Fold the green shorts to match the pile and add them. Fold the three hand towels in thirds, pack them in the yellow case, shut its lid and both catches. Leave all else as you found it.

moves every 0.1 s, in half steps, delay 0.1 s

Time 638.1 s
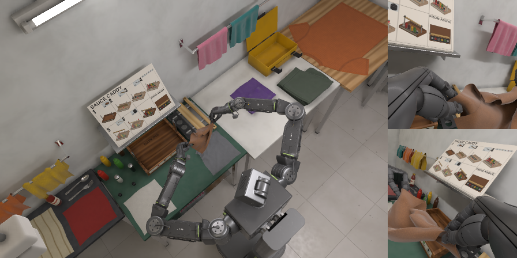C561 R494865457459584465410469531000t513534606i516545606m503542607r489538602l476540591e600819438 L459868423557557559564513425000t513464605i519456605m504462605r490462603l476460592e425858309

R486532486487518499500 L493474491491484529500
R487534484487518499500 L493474491491486529500
R489534485486518499500 L496474490491486529500
R489534485486518499500 L495474491491486529500
R488534487485518500500 L495476491491484529500
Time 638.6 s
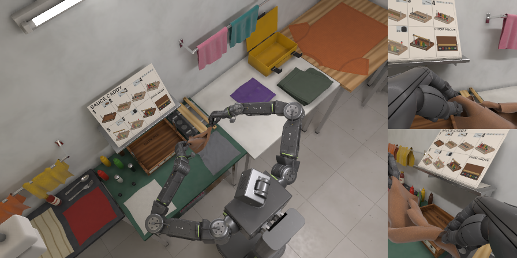C561 R491871454456582463414473544000t513534606i516545606m503542607r489538602l476540591e598819438 L457864421539570560569521430000t513464605i519456605m504462605r490462603l476460592e425854311

R486534486487518501500 L495476491491484529500e503464525
R486534486487518499500e487508506 L495476491489484528500e504454523
R487532484487518499500e478506506 L495476491489486528500e506454524
R487532484486518499500e478506506 L495476491489486528500e507458524
R489532485485518500500e478508506 L495476491491486529500e507454524
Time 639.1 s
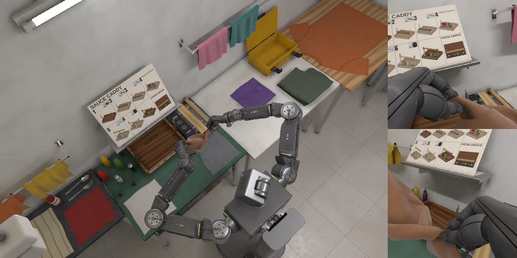C561 R488878452451578461420479557000t513534606i516545606m503542607r489538602l476540591e595821439 L455860420518580557571530436000t513464605i519456605m504462605r490462603l476460592e425846316

R489532485487516499500 L495478491492486527500e512446524
R493522491491512501500 L496482494494488519500
R496512494
hold
hold
